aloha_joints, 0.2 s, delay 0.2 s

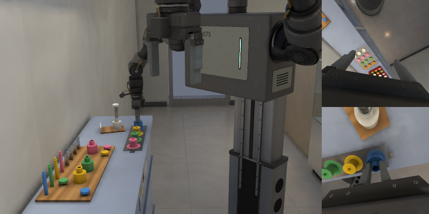R joints 81 120 -142 86 -31 8 -79, -41 -718 64, 0 0 -100, -69 -73 0, 23. L joints 137 15 -133 78 -74 50 142, 576 236 524, 0 0 -100, 0 100 0, 110. Torso joints 906. Base. Camera 1051 741 657, -63 -73 -28, -75 66 -3
[2.394, 0.257, -2.327, 1.359, -1.298, 0.868, 2.481, 1.00, 1.422, 2.098, -2.482, 1.499, -0.533, 0.139, -1.374, 0.21, 0.906, 0.000, 0.000, 0.000]

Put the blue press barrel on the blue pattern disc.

[2.394, 0.258, -2.327, 1.359, -1.298, 0.868, 2.481, 1.00, 1.423, 2.097, -2.485, 1.496, -0.532, 0.141, -1.374, 0.36, 0.906, 0.000, 0.000, 0.000]
